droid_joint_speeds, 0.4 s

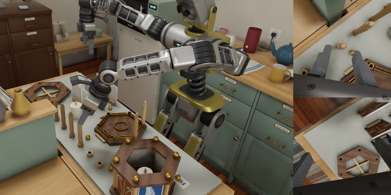R joints 131 76 -110 110 -74 104 -128, 363 -363 232, 0 0 -100, 30 96 0, 110. L joints 112 8 -129 60 -46 50 -15, 614 19 151, 27 -32 -91, -77 -64 0, 38. Torso joints 415. Base. Camera 1009 726 735, -60 -61 -52, -75 66 8

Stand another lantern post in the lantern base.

[0.00, 0.00, 0.00, 0.00, 0.00, 0.00, 0.00, 0.00, -0.11, -0.07, 0.00, -0.11, -0.02, -0.03, -0.02, 0.66, 0.000, 0.000, 0.000, 0.000]
